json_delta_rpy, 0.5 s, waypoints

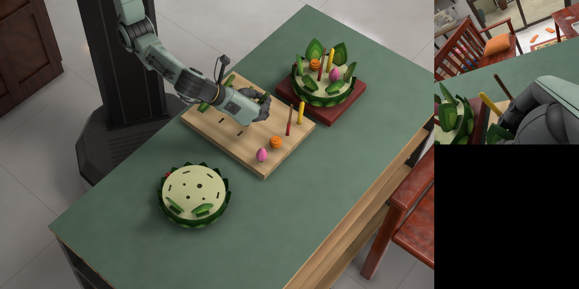R 491 337 118, -50 67 -55, 87 40 -30, 3, tips 19 43 148, 31 64 150, 8 66 150, -14 51 68. Base. Camera 1549 -83 1480, -56 15 -81, 27 96 -1

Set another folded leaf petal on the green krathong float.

{"arm": {"position": {"x": 27.7, "y": -48.1, "z": 5.3}, "rotation": {"roll": -1.1, "pitch": 0.8, "yaw": -21.7}, "grip": 0.00, "thumb": {"thumb_x": 2.2, "thumb_y": 17.7, "thumb_z": -6.3}, "index": {"index_x": -2.4, "index_y": -9.1, "index_z": -3.4}, "middle": {"middle_x": -0.6, "middle_y": -7.3, "middle_z": -3.8}, "ring": {"ring_x": 0.0, "ring_y": 0.8, "ring_z": -0.7}}}
